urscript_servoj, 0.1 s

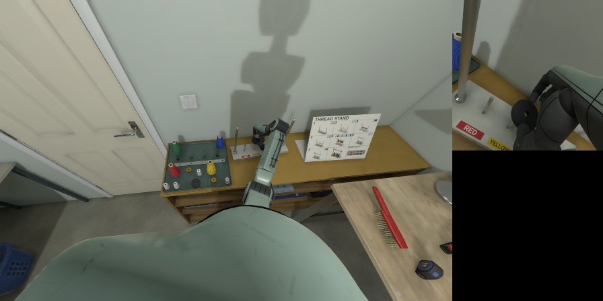R joints -1 33 74 24 -78 -33, 750 107 123, -4 6 -100, 81 58 0, 30, tips 20 22 133, 21 89 134, 8 54 76, -13 51 68. Torso joints 744. Base. Head 24 54. Camera 97 30 865, 54 24 -81, 41 -91 0
servoj([-0.0116, 0.5725, 1.2930, 0.4109, -1.3568, -0.5705])
rq_move(189)
set_thumb([0.020, 0.022, 0.133])
set_index([0.021, 0.089, 0.134])
set_middle([0.008, 0.054, 0.076])
set_ring([-0.013, 0.051, 0.068])
set_torso([0.744])
set_base([0.000, 0.000, 0.0000])
set_head([0.4203, 0.9374])

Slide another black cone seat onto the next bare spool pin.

servoj([-0.0114, 0.5712, 1.2686, 0.4133, -1.3314, -0.5808])
rq_move(221)
set_thumb([0.022, 0.031, 0.131])
set_index([0.023, 0.081, 0.131])
set_middle([0.008, 0.054, 0.077])
set_base([0.000, 0.000, -0.0002])
